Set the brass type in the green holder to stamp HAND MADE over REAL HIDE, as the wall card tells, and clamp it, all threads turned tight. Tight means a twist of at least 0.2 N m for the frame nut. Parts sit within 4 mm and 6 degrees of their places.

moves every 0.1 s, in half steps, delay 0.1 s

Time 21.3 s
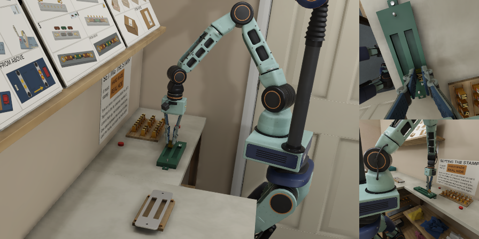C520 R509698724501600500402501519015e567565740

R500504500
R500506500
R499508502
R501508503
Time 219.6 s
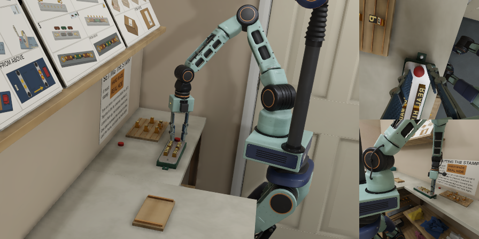C520 R517700738500600500591500540037e577570760

R502502501500406500485
R502500501500450500500
R500500500500484500500
hold
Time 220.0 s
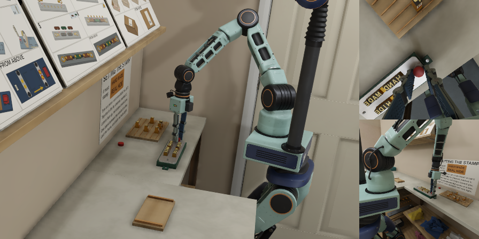C520 R517700738501600500557500582025e578575767

R500500500500518500500
R498500499500562500500
R498500499500600500495
R497500501502614501500e488472458
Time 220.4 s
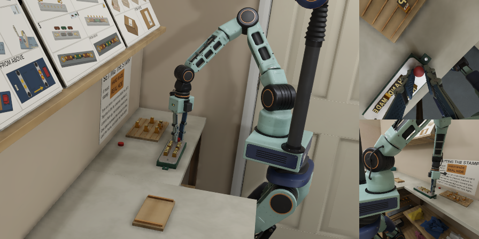C520 R517700738501600499579500561025e578574765

R497500501503614499500
R499500502501616498500
R499500502501614498500
R499500502503614499500
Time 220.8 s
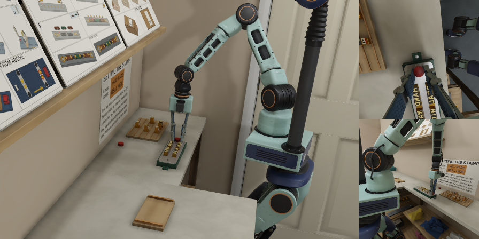C520 R516700738500600499598499480025e575568756

R499500502503616499500
R501500503501614498500
R501498503501616498500
R501498503501616498500e492490467
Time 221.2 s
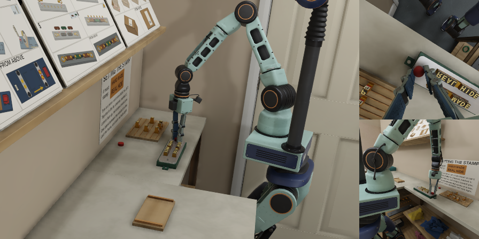C520 R516701738500600499548499413025e573564746

R502498501501614498500
R502498501501612498500
R503498502501616498500
R503498502501614498500
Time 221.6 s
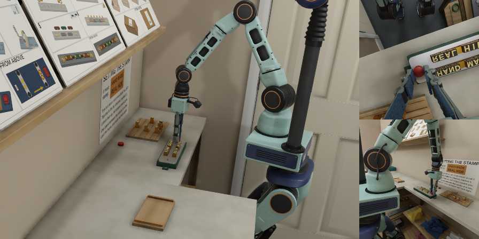C520 R516701739501600499465500406025e571562739

R503498499501614498500
R503498499501612498500
R503498499501614498500
R503498499503616499500
